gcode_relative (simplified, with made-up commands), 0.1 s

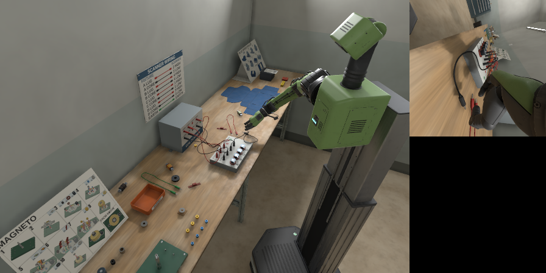R 207 -617 49, 53 -38 -76, 64 76 7, 13, tips 18 27 107, 17 67 108, 6 43 74, -10 40 66. Base. Camera 645 751 1059, -9 -79 -61, -99 12 -1

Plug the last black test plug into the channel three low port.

G91 G1 X1.3 Y0.6 Z-6.5 A-0.3 B1.0 C-1.7 S13.1
